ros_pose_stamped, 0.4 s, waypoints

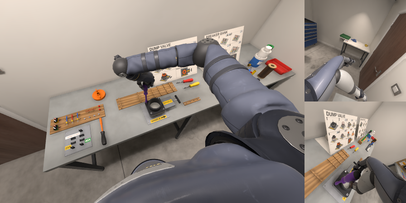R 521 -155 1114, -1 -1 -100, 20 -98 1, 20, tips 15 27 124, 24 64 125, 5 58 124, -10 43 56, -22 42 51. L 396 405 1463, 74 40 -54, 48 -88 0, 96, tips 15 12 123, 21 -106 124, 4 -106 125, -13 -107 122, -28 -104 102. Base. Head -22 57. Camera 113 -26 1616, 50 -21 -84, -38 -92 0
right_pose: {position: {x: 0.5206, y: -0.1545, z: 1.1140}, orientation: {x: 0.995, y: 0.102, z: -0.007, w: 0.006}}
right_gripper: {position: 0.0197}
right_thumb: {thumb_x: 0.0148, thumb_y: 0.0265, thumb_z: 0.1240}
right_index: {index_x: 0.0238, index_y: 0.0642, index_z: 0.1251}
right_middle: {middle_x: 0.0053, middle_y: 0.0582, middle_z: 0.1240}
right_ring: {ring_x: -0.0104, ring_y: 0.0426, ring_z: 0.0560}
right_little: {little_x: -0.0219, little_y: 0.0417, little_z: 0.0511}
left_pose: {position: {x: 0.3963, y: 0.4047, z: 1.4633}, orientation: {x: -0.850, y: -0.217, z: -0.465, w: 0.119}}
left_gripper: {position: 0.0960}
left_thumb: {thumb_x: 0.0151, thumb_y: 0.0120, thumb_z: 0.1231}
left_index: {index_x: 0.0211, index_y: -0.1057, index_z: 0.1242}
left_middle: {middle_x: 0.0040, middle_y: -0.1062, middle_z: 0.1253}
left_ring: {ring_x: -0.0125, ring_y: -0.1069, ring_z: 0.1215}
left_little: {little_x: -0.0281, little_y: -0.1044, little_z: 0.1022}
base: {forward: 0.0000, left: 0.0000, turn_left: 0.000}
head: {pan: -0.390, tilt: 1.000}

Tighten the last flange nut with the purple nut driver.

right_pose: {position: {x: 0.5213, y: -0.1556, z: 1.1178}, orientation: {x: 0.993, y: 0.117, z: -0.007, w: 0.010}}
right_gripper: {position: 0.0051}
right_thumb: {thumb_x: 0.0189, thumb_y: 0.0515, thumb_z: 0.1160}
right_index: {index_x: 0.0213, index_y: 0.0463, index_z: 0.1191}
right_middle: {middle_x: 0.0053, middle_y: 0.0527, middle_z: 0.1215}
right_ring: {ring_x: -0.0101, ring_y: 0.0422, ring_z: 0.0561}
right_little: {little_x: -0.0212, little_y: 0.0408, little_z: 0.0514}
left_pose: {position: {x: 0.3981, y: 0.4038, z: 1.4631}, orientation: {x: -0.850, y: -0.217, z: -0.465, w: 0.119}}
base: {forward: 0.0000, left: 0.0001, turn_left: 0.000}
head: {pan: -0.388, tilt: 0.998}
